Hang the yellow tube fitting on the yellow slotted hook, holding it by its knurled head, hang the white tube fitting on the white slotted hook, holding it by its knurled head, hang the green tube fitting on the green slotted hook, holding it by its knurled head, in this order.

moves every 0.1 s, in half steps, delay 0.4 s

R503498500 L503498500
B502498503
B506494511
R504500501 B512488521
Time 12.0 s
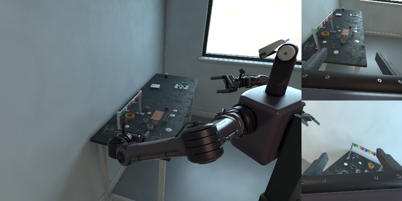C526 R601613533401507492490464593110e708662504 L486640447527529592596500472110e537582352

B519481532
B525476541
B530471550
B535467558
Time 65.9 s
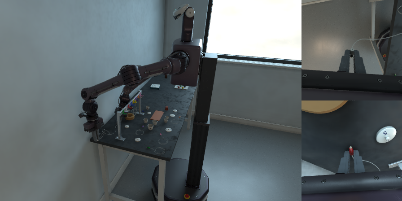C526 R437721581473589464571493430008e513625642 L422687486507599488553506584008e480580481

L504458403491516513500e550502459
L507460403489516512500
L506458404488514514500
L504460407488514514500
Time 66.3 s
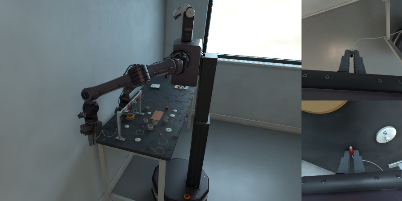C526 R437721581473589464571493430008e513625642 L422678464495598482562517577008e492576468

L505462413489516512500
L505466423489516512500
L504470435488514514500
L502474448488514514500
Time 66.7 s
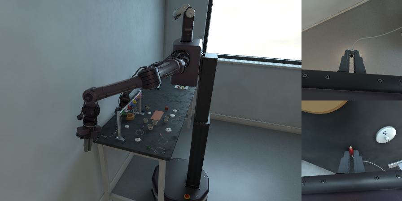C526 R437721581473589464571493430008e513625642 L422670442483596476568529567008e504577459

L502480462488512511500
L502486480489510509500
L501490491493508507500
hold
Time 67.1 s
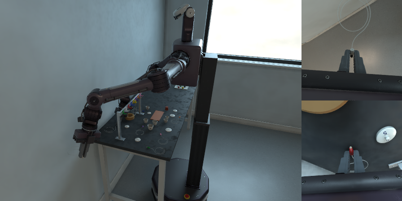C526 R437721581473589464571493430008e513625642 L423663424472591471572540556008e514578454

hold
hold
hold
hold
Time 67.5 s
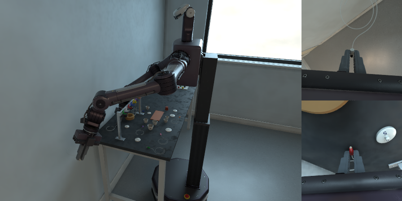C526 R437721581473589464571493430008e513625642 L423660418463587467573549547008e521579452

hold
L502498504
hold
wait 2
R504498501500500500520 L503500502503498502500
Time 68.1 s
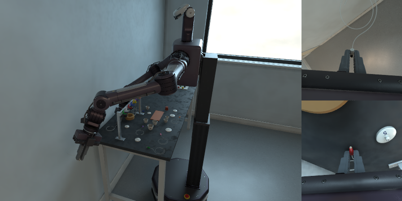C526 R437721581473589464571493430008e513625642 L422660418463587467573550547008e521579452

R504496501 L505506503504496505500
R505490503 L504516505506494509500
R505484506 L501524506509492511500
R503472510 L501524506512490514500
R502458514 L503524507512490514500
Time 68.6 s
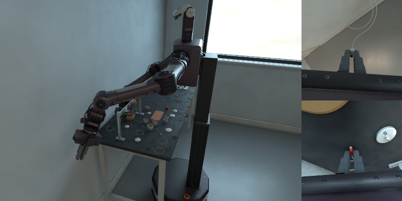C526 R437721581473589464571493430008e513625642 L422660419462587467573549548008e521579452

R501440520500500503500e497480542 L503524510514490512500
R500428524501500506500e497476549 L504522512514490512500
R498416528501500506500 L504520512514492512500
R495406531501500506500 L504520515515492513500
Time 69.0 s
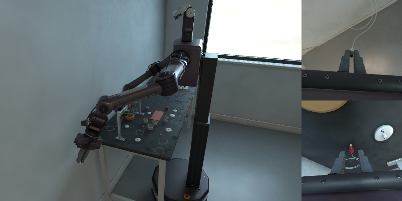C526 R437718582473589464571493430028e513624645 L422665419458586471566551555008e522580451

R497402532501500506500 L503520517515492513500
R497402532501500506500 L503518519516492511500
R494402533502498504500 L505518521518494510500
R494402533502498504500e492458529 L506518523518494510500
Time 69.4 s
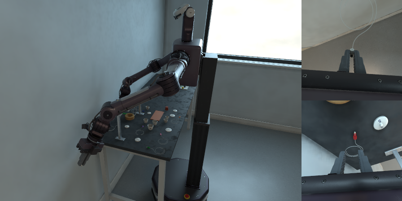C526 R436703587470589465571496429028e514620657 L422671421452584476557551565008e523580451

R495400531501500506500e492456529 L508520527518494510500
R498404530501500506500 L510520531520494509500
R499414529502500504500 L512520535521494508500e492496501
R501426527502500504500 L512520538523494506500
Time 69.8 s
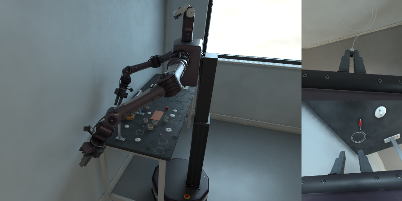C526 R435682594467588466571500430028e515613667 L422676425446583484548546574008e524581451

R504444532502500504500 L513522544523494506500
R510466548503502502500 L517522546525494506500
R516484575506504502500 L520522548528494505500
R521500595507506500500 L525522552529494503500
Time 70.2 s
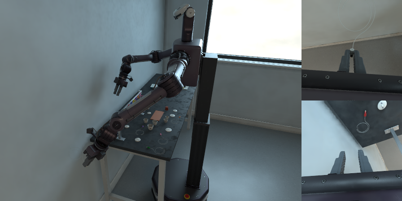C526 R434661601463587467571504430028e514604674 L423681431441581493542537583008e525581450

R529508605509506501500 L529522557530494502500
R533508606509506501500 L531522561532494500500
R539510605510506500500 L537522562534492500500
R543510603510506500500 L543522564537490496500
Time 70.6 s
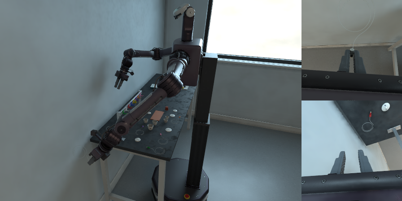C526 R435653611460587471570508429028e518601681 L426687441438579506536521591008e525580451

R548508599512506501500 L547520565541488494500
R553508598513504499500 L550518569543488494500
R559506597511504498500 L557514572545486492500
R563506595511506498500 L562510575548484490500
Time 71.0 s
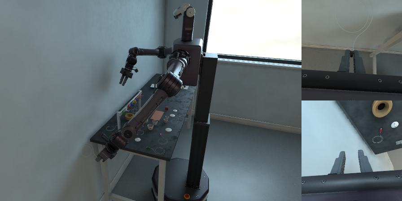C526 R442655635459589479566513426028e531599692 L433692454438575522531498595008e524581451

R567504593514506498500 L568504574551480487500e490512503
R573504588515504496500e570468522 L569498573552478485500e495514504
R576502583513504495500e571462518 L568492567553476483500e489516505
R579502579513504495500 L567488564555476485500
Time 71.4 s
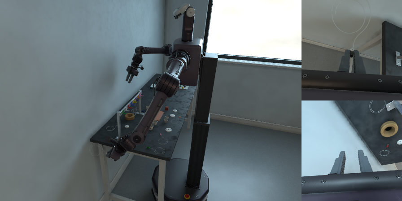C526 R453657656459590488563519425028e547596701 L444697469439569539521466592008e522581451

R584504576513504495500 L561482560555474485500
R588502574515504493500 L556476556554472482500e495522507
R591500569516504491500 L552472551554472482500e514522500
R596500562516504491500 L550470547554472482500
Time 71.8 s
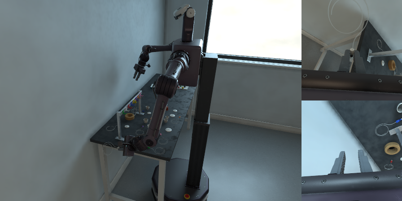C526 R469657675461592499561526425028e563589706 L458697484438557554500432573008e521584452

R599502557514504490500 L550466547558470480500
R601502551514504490500 L541464543555470480500
R603504545515504489500 L531466539554472482500e510526502
R605508539515504489500 L527466538553472483500e518532503
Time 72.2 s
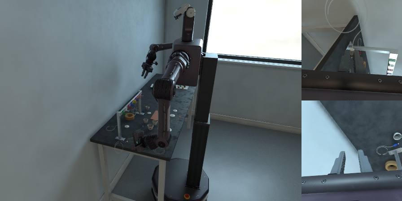C526 R488658691465593511560531426028e581581707 L470693496433543560479411540008e519588453

R605516532514504488500 L522466538553472483500e518530503
R603524528514504488500 L517464539553472483500e523528502
R582536518510502490500 L514466539553474483500e533528501
R559544510507502493500 L510466538554476486500e542526500
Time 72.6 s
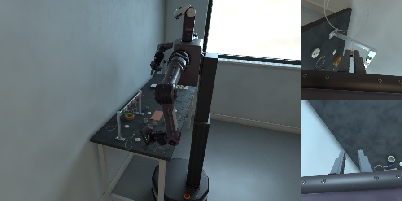C526 R510659703473594522561535428028e597570702 L479685506425528560461408493008e521594453

R537538506505504496500 L506466541554478486500e545528502
R520526502502502497500 L503464544556478486500e544530504
R508514499 L499464550559480485500e545536509
L493464559561482486500e550540513
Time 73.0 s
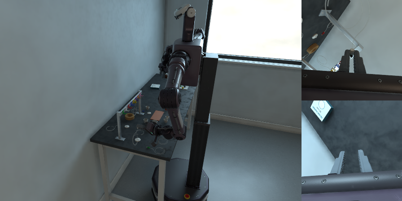C526 R531664709482593532562536430028e607561696 L483678514416516551456426449008e526600454

L481468569555484487500e554546521
L471476580547488489500e558552528
L464486580533494491500e548554536
L461496573521498495500e525554537
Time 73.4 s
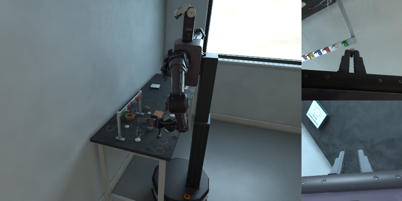C526 R536671710485593534562536430028e606561697 L483670525409506541460461417008e536607455

L463502560510500497500
L467504548
L481504528
L494502513
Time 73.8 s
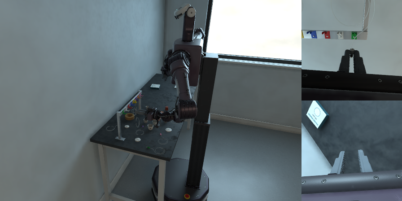C526 R536671710484593534562536430028e606561697 L477665541405500533467496406008e548619461

hold
hold
hold
hold
